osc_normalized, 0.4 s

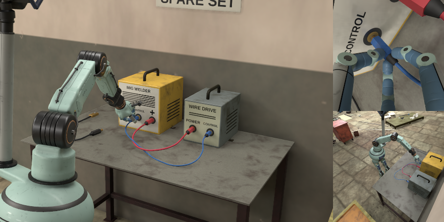R 713 291 83, 70 10 -71, -70 -10 -71, 13, tips 0 -15 145, 13 6 146, -12 6 146. Camera -904 -1107 840, 77 56 -32, 59 -80 2

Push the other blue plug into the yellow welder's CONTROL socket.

[0.045, 0.004, 0.004, 0.000, 0.000, 0.000, 1.00, 0.000, 0.007, -0.003, -0.016, -0.007, -0.017, 0.020, -0.009, -0.016]
